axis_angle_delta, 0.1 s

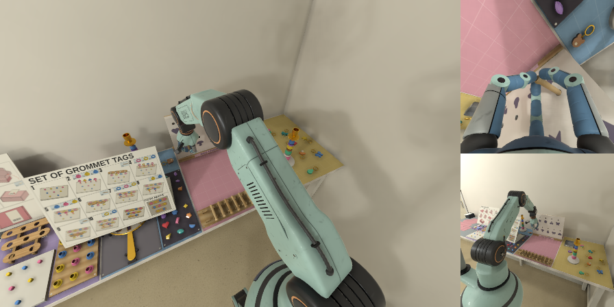R 674 103 945, 24 1 -97, 93 30 23, 9, tips 0 -10 144, 13 4 145, -13 5 145. Base. Head -25 47. Camera 41 176 1562, 62 -29 -73, -42 -91 0

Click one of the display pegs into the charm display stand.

position: 0.4 0.0 0.1; rotation: 0.20 -0.97 -0.12 0.1; gripper: 0.0; thumb: 0.0 0.8 -0.4; index: -1.7 -0.4 -0.9; middle: 1.7 -0.5 -0.9
base: 0.0 0.0 0.0
